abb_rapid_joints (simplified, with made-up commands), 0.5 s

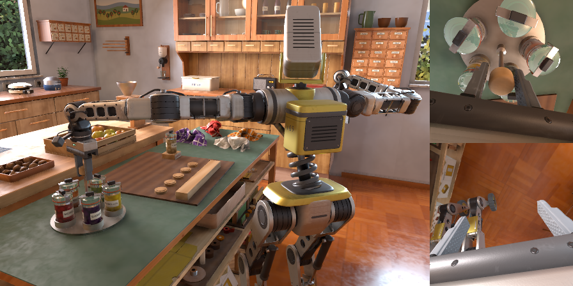R joints 8 87 11 128 -81 107 -140, 295 -360 227, 0 0 -100, 0 -100 0, 110. L joints 76 117 -87 62 100 -84 69, 82 744 156, 0 0 -100, 82 57 0, 42. Torso joints 406. Base. Camera -998 619 555, 92 -27 -28, -28 -96 1
T_ROB_R: MoveAbsJ [8.1,86.5,11.1,128.3,-80.5,107.2,-140.3], v10, fine, tool0;
T_ROB_R: g_MoveTo 110.0;
T_ROB_L: MoveAbsJ [75.7,117.2,-87.3,62.1,100.4,-84.2,69.2], v10, fine, tool0;
T_ROB_L: g_MoveTo 41.6;
Set_torso [405.6];
Set_base [0.0,0.0,0.0];

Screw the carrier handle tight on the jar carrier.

T_ROB_R: MoveAbsJ [8.3,86.9,11.0,128.2,-80.2,107.0,-140.4], v10, fine, tool0;
T_ROB_L: MoveAbsJ [73.2,117.4,-86.8,62.4,102.3,-82.9,127.4], v20, fine, tool0;
Set_torso [404.5];
Set_base [0.0,-0.1,0.0];
